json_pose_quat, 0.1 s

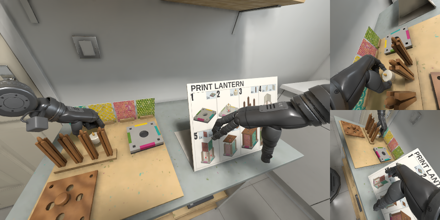R 356 -248 162, 0 0 -100, 71 71 0, 96, tips 15 -12 123, 21 106 124, 4 106 125, -13 107 122, -28 104 102. L 540 185 64, 0 1 -100, -61 80 0, 19, tips 15 -23 124, 16 -70 125, 6 -44 64, -10 -41 57, -22 -41 52. Base. Head -10 21. Camera 215 -17 396, 80 -17 -58, -18 -98 5
{"right": {"position": [0.356, -0.248, 0.162], "rotation": [0.000, 0.383, 0.924, 0.000], "gripper": 0.096, "thumb": [0.015, -0.012, 0.123], "index": [0.021, 0.106, 0.124], "middle": [0.004, 0.106, 0.125], "ring": [-0.013, 0.107, 0.122], "little": [-0.028, 0.104, 0.102]}, "left": {"position": [0.540, 0.185, 0.064], "rotation": [0.003, -0.320, 0.947, 0.003], "gripper": 0.019, "thumb": [0.015, -0.023, 0.124], "index": [0.016, -0.070, 0.125], "middle": [0.006, -0.044, 0.064], "ring": [-0.010, -0.041, 0.057], "little": [-0.022, -0.041, 0.052]}, "base": [0.000, 0.000, 0.000], "head": [-0.182, 0.370]}

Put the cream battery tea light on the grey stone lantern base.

{"right": {"position": [0.356, -0.248, 0.163]}, "left": {"position": [0.540, 0.183, 0.064], "gripper": 0.004, "thumb": [0.016, -0.037, 0.121], "index": [0.017, -0.056, 0.122], "little": [-0.021, -0.041, 0.051]}}
